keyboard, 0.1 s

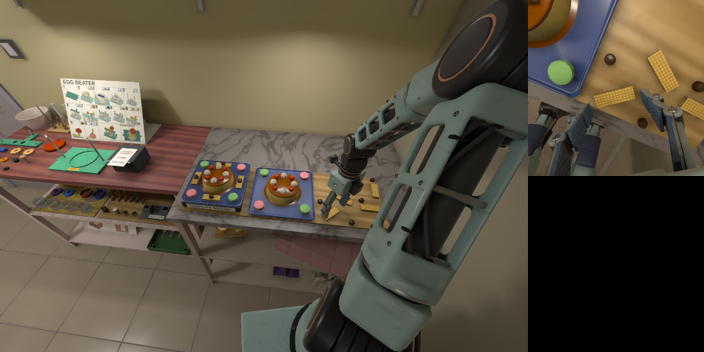R 255 632 445, 0 100 -1, 83 1 56, 82. Base. Camera 694, 0 72 69, 100 0 0

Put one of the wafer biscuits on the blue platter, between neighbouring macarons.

> f4
